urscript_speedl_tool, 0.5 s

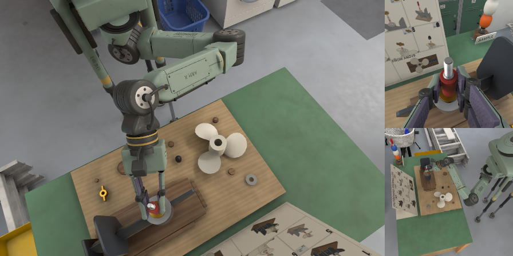R -98 526 49, 8 64 -77, -99 0 -11, 23. Base. Camera 736, -2 91 42, 100 2 0

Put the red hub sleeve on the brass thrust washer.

speedl(in_tool([-0.001, 0.000, 0.001, 0.02, -0.01, 0.00]), a=5)
rq_move(162)
set_base([0.000, 0.000, 0.000])
